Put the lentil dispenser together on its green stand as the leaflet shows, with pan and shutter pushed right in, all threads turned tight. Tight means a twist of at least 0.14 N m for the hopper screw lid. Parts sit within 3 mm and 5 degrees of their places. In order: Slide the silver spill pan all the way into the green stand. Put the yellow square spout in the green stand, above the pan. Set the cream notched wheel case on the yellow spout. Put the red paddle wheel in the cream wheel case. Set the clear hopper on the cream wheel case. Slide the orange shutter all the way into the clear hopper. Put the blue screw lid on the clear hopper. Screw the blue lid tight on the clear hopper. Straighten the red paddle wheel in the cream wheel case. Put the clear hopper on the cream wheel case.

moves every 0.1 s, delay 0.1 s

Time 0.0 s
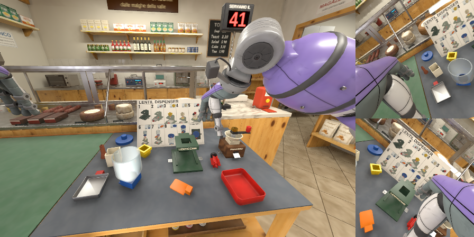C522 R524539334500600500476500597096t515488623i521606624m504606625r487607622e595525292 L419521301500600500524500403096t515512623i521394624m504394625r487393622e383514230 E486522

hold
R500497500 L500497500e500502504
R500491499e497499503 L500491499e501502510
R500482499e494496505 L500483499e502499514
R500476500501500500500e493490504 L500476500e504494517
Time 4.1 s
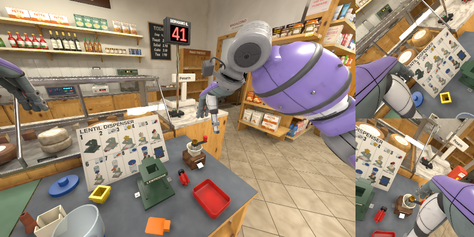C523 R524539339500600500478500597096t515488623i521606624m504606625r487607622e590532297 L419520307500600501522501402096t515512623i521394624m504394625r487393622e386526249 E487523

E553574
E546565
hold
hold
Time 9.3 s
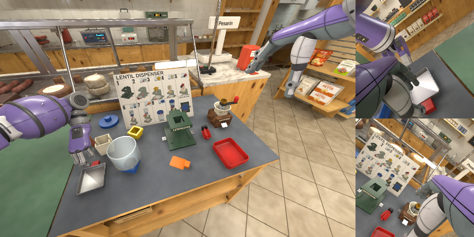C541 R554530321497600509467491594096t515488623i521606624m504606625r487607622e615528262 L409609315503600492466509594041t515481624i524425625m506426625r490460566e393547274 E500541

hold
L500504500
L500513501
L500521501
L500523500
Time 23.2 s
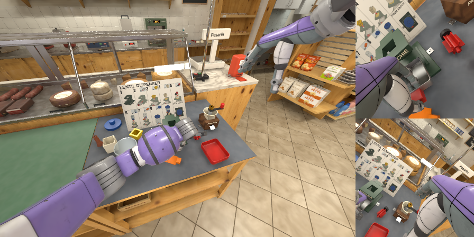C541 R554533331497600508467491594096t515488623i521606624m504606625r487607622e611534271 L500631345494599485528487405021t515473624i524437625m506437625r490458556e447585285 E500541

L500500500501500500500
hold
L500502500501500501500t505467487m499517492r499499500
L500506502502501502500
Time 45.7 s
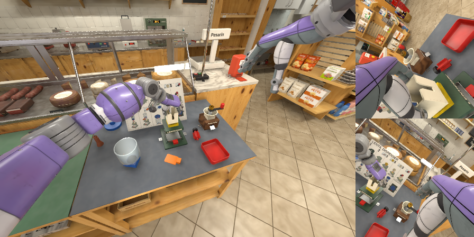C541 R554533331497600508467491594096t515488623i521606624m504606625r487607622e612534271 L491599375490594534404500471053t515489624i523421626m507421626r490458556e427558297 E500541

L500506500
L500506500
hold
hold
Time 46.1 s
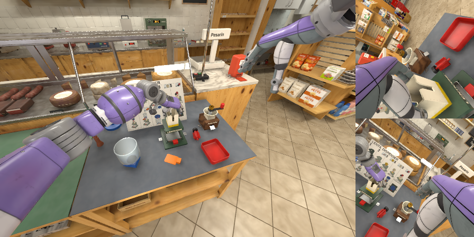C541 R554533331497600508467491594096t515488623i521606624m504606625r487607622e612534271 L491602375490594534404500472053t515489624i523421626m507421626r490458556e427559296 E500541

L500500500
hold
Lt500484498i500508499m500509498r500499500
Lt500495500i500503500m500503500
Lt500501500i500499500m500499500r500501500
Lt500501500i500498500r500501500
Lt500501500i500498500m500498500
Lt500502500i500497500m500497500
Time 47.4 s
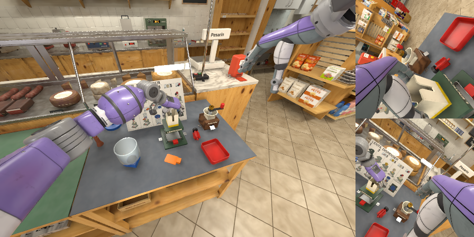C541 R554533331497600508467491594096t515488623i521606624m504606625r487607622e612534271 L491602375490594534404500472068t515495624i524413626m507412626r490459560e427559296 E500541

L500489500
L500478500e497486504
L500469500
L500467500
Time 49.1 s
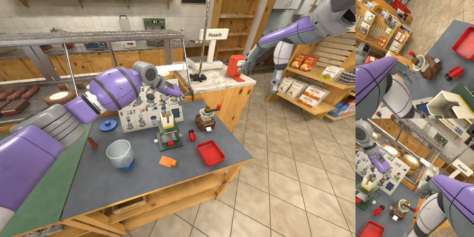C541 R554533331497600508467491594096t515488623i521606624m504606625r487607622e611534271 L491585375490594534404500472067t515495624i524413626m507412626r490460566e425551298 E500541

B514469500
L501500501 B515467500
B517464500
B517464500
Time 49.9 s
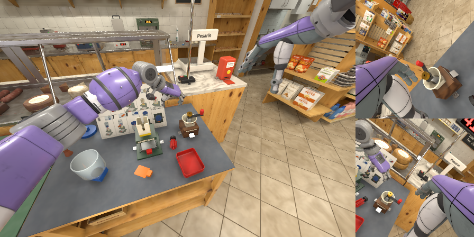C541 R554533331497600508467491594096t515488623i521606624m504606625r487607622e610534270 L491585375490594534404500472067t515495624i524413626m507412626r490460566e424551298 E500541

B516467500
B515468501
B513471501
B512474500
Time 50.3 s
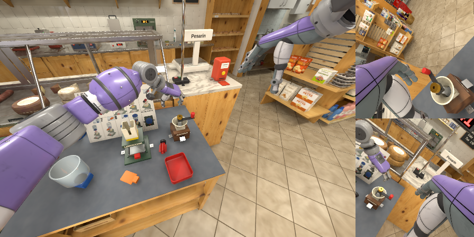C541 R554533331497600508467491594096t515488623i521606624m504606625r487607622e610534270 L491585375490594534404500472067t515495624i524413626m507412626r490460566e424551298 E500541

B510478500
B508483500
B506487500
B504491500
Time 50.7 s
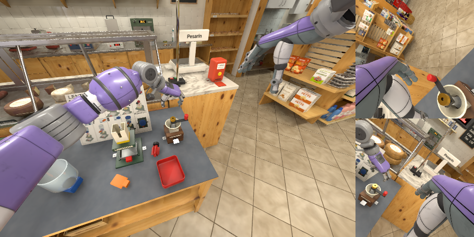C541 R554533331497600508467491594096t515488623i521606624m504606625r487607622e611534271 L491585375490594534404500472067t515495624i524413626m507412626r490460566e425551298 E500541

hold
hold
hold
hold
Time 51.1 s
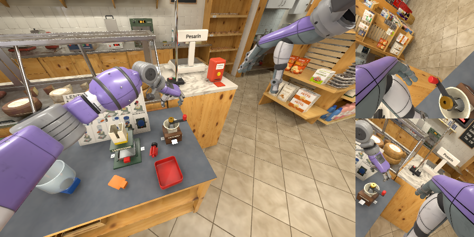C541 R554533331497600508467491594096t515488623i521606624m504606625r487607622e612534271 L491585375490594534404500472067t515495624i524413626m507412626r490460566e426551299 E500541

hold
hold
hold
hold
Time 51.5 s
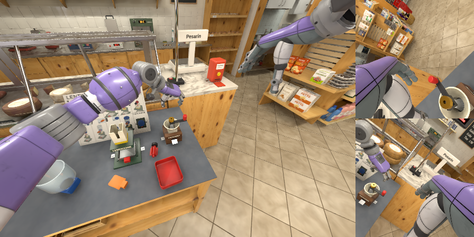C541 R554533331497600508467491594096t515488623i521606624m504606625r487607622e612534271 L491585375490594534404500472067t515495624i524413626m507412626r490460566e426551299 E500541

Li500499500
Lt500503500i498495500m499510497
Lt500509500i495489500m498531483
Lt500515499i494485499m499540465
Lt500515499i493487498m500531458
Lm501515469
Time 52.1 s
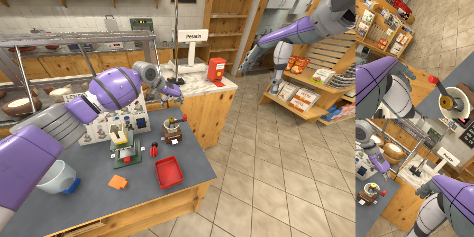C541 R554533331497600508467491594096t515488623i521606624m504606625r487607622e612534271 L491585375490594534404500472066t515503625i520401626m505441609r490460566e426551299 E500541

hold
Lm501502493
Lm500501495
Lm500500496
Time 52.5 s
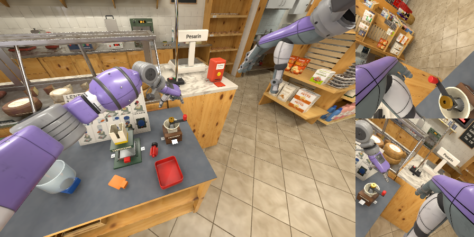C541 R554533331497600508467491594096t515488623i521606624m504606625r487607622e612534271 L491585375490594534404500472071t515512623i515395624m506456578r490460566e426551299 E500541

hold
L500500500500499500500t500492502i500502501
L499503499499494500500t500486502i500507502
L497506498498488500500t500483501i500511501
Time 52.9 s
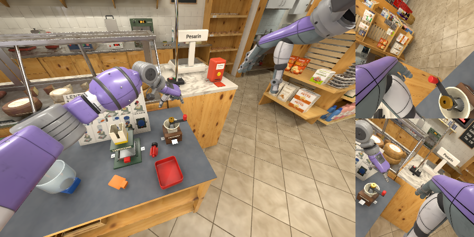C541 R554533331497600508467491594096t515488623i521606624m504606625r487607622e612534271 L491585375490594534404500471070t515511623i515395624m506456574r490460566e426551299 E500541

L495510496498481500500t500487500i500512501
L493512495497476500500t500490500i500511500
L493513495497474499500t500493500i500511500
L493512496497474498500t500493500i500511500
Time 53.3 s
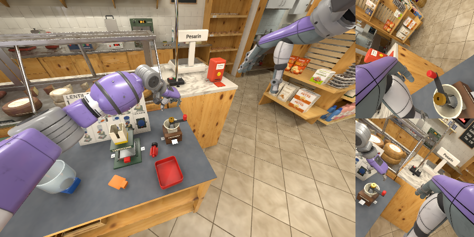C541 R554533331497600508467491594096t515488623i521606624m504606625r487607622e612534271 L489589374482595527415499447046t515493624i515409626m506456574r490460566e425553298 E500541

L492513495497473498500t500494500i500501500
L492514495497472499500t500488499i500505500m500500498r500500499
L493513495497474498500t500499500m501500500r500500501
L493513495497474498500t500498500i500508500m500500499r500499500
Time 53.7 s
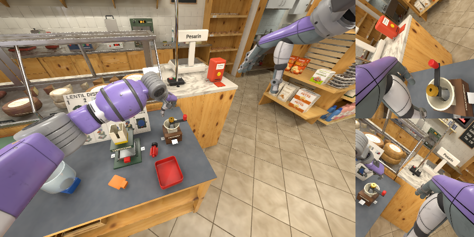C541 R554533331497600508467491594096t515488623i521606624m504606625r487607622e612534271 L485594371476596514443498418033t515485624i515416626m506456574r490460566e426556297 E500541

L492513496498473498500t500505501i500502500m500500501r500500501e508505501
L492513496498473498500t500503500
L492513495498473497500t500502500i500498500
L491514494499473497500
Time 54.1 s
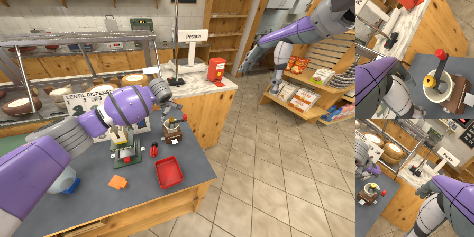C541 R554533331497600508467491594096t515488623i521606624m504606625r487607622e612534271 L482600369477597501479496402031t515485625i515422626m506456574r490460566e429559297 E500541

L491513495499473497500
L491513495499474497500
L491513495500474497500
L491514494500473497500
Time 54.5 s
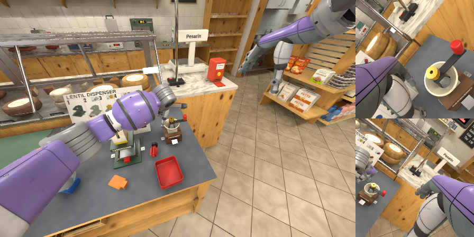C541 R554533331497600508467491594096t515488623i521606624m504606625r487607622e612534271 L478606366483598491518494402032t515486624i515421626m506456574r490460566e433563297 E500541

L491514494500473497500e509506499
L491513494500473497500e509505499
L491513494501474497500e508507498
L491513494502474497500
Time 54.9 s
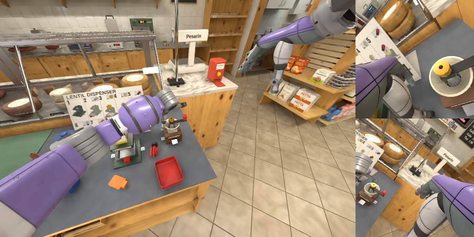C541 R554533331497600508467491594096t515488623i521606624m504606625r487607622e612534271 L474612363493599486555492417032t515486624i515421626m506456574r490460566e437566296 E500541

L491513494502474497500
L491513493501473497500
L491514493502473498500
L491514494502474498500
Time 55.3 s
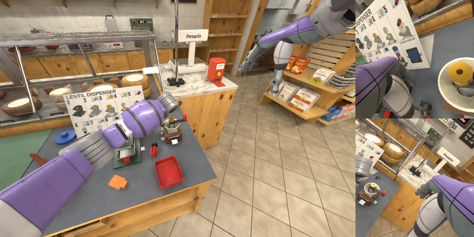C541 R554533331497600508467491594096t515488623i521606624m504606625r487607622e612534271 L471618361504599488583490445032t515486624i515421626m506456574r490460566e441570295 E500541

L492514493503474498500
L491514493503474499500
L492515493503476499500
L493515494502479499500
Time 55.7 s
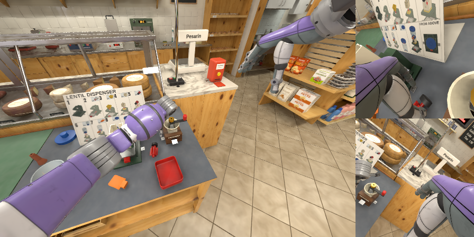C541 R554533331497600508467491594096t515488623i521606624m504606625r487607622e612534271 L467624358510599495597489481032t515486624i515421626m506456574r490460566e445573293 E500541

L495514496502484499500e504501499
L497511497501489500500
L498507498501494500500
hold
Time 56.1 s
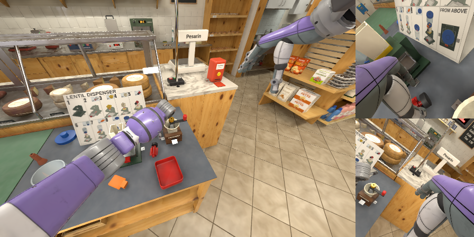C541 R554533331497600508467491594096t515488623i521606624m504606625r487607622e612534271 L465630356512599500599488505032t515486624i515421626m506456574r490460566e447575293 E500541

hold
L500509501
L500519501499501500500
L500523500
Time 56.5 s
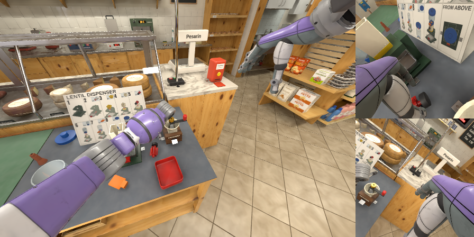C541 R554533331497600508467491594096t515488623i521606624m504606625r487607622e612534271 L465632356512599501599488507032t515486624i515421626m506456574r490460566e448575292 E500541

L500521500500501500500
L500519499
L500514499
L500507500
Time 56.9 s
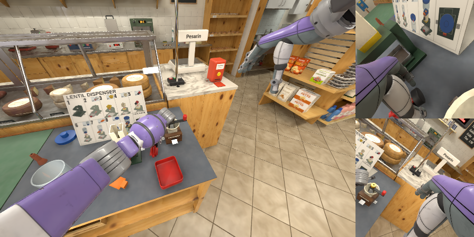C541 R554533331497600508467491594096t515488623i521606624m504606625r487607622e612534271 L465641356512599500599488506032t515486624i515421626m506456574r490460566e451577291 E500541

hold
hold
hold
Lt500495500i500505500
hold
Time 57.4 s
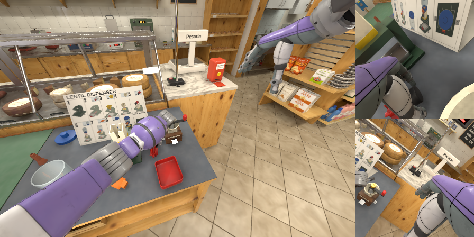C541 R554533331497600508467491594096t515488623i521606624m504606625r487607622e612534271 L465643356512599500599488506032t515486624i515421626m506456574r490460566e452577291 E500541

Lt500495500i500506500
Lt500496500i500506500
Lt500496500i500506500
Lt500496500i500506500
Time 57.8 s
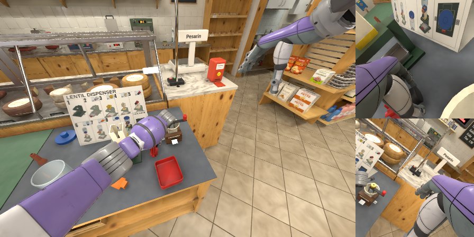C541 R554533331497600508467491594096t515488623i521606624m504606625r487607622e612534271 L465643356512599500599488506024t515480624i515427626m506456574r490460566e452577291 E500541

Lt500496500i500506500
Lt500495499i500507499
Lt501482495i502518494m500500498r500500498
Lt503470490i505529488m500500497r500500497
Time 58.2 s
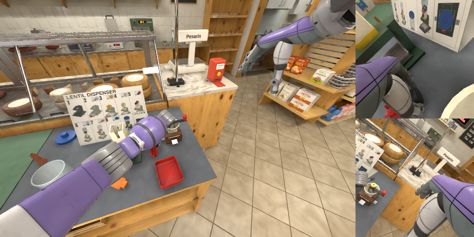C541 R554533331497600508467491594096t515488623i521606624m504606625r487607622e612534271 L465643356512599500599488506019t515478625i515431626m506456574r490460566e452577291 E500541

R495504500501498500500 L500493500t503466488i505532486m500500497
R487512499504494501500 L500479500500501500500t503466488i504532487m500500497r500500497
R478522499506490503500 L498465500500507497500t505466488i500532486m500500497r500500497
R470530499508486504500 L494455499500516494500t508467488m500500497
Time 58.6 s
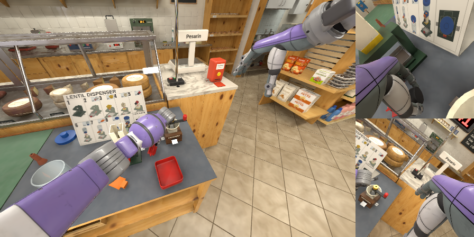C541 R550537331495599512462487592096t515488623i521606624m504606625r487607622e612536271 L465637356513599500599487504017t512476624i518433625m506456570r490460563e450577291 E500541

R464536499510484505500 L490449498499522492500m500500497r500500497e455494498
R462538499510483506500 L489450498498525491500e458488500
R462538499510482507500 L491453498497526491500m500500497r500499497e465485500
R462539500509482508500 L491455499496526491500
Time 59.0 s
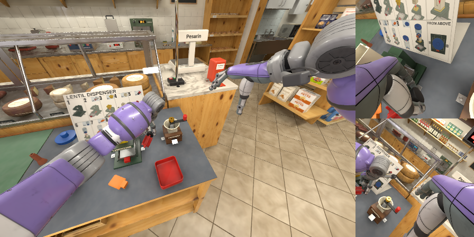C541 R534552332483596523443472577096t515488623i521606624m504606625r487607622e613546267 L462616355523597493593476472017t516477624i516433625m506456567r490460559e433575290 E500541

R465536500508484508500 L491459499495525491500m500500497r500499498
R470530500507486508500 L491464499494525492500e477478503
R476524500505489506500 L492468498494526492500t503466487m500499498r500499499e476471504
R483518500504492504500 L493473498493526493500e478469503
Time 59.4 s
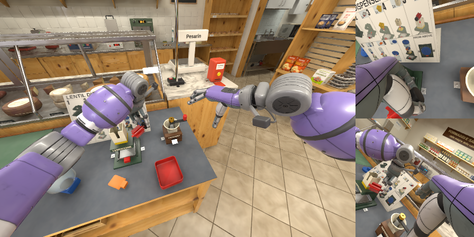C541 R519566331467590528431457558096t515488623i521606624m504606625r487607622e611557265 L458598354529593476572463442017t517477624i516433625m506456564r490459557e421566291 E500541

R490510500502495503500e498504499 L493477498493525493500e484470503
Re501499500 L493481497492525494500r500499499e490477503
R500500501 L494484497492525495500e497484504
L495490496492525496500e501488505
